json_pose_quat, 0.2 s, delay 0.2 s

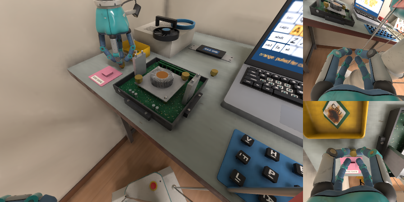R 489 -56 885, 0 0 -100, -96 28 0, 24, tips 0 -20 123, 18 0 123, 0 18 123, -18 0 123. L 170 99 872, 19 -95 -26, -33 -31 89, 13, tips 0 14 123, 13 0 124, 0 -13 124, -13 0 123. Base. Head -21 50. Camera 148 -28 1065, 60 -23 -77, -36 -93 0
{"right": {"position": [0.489, -0.056, 0.885], "rotation": [0.001, -0.600, 0.800, 0.002], "gripper": 0.024, "thumb": [0.000, -0.020, 0.123], "index": [0.018, 0.000, 0.123], "middle": [0.000, 0.018, 0.123], "ring": [-0.018, 0.000, 0.123]}, "left": {"position": [0.170, 0.099, 0.872], "rotation": [0.580, 0.791, -0.079, 0.176], "gripper": 0.013, "thumb": [0.000, 0.014, 0.123], "index": [0.013, 0.000, 0.124], "middle": [0.000, -0.013, 0.124], "ring": [-0.013, 0.000, 0.123]}, "base": [0.000, 0.000, 0.000], "head": [-0.372, 0.873]}

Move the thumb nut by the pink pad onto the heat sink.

{"right": {"position": [0.488, -0.056, 0.868], "gripper": 0.031, "thumb": [0.000, -0.022, 0.123], "index": [0.022, 0.000, 0.123], "middle": [0.000, 0.022, 0.123], "ring": [-0.023, 0.000, 0.124]}, "left": {"index": [0.014, 0.000, 0.124]}}
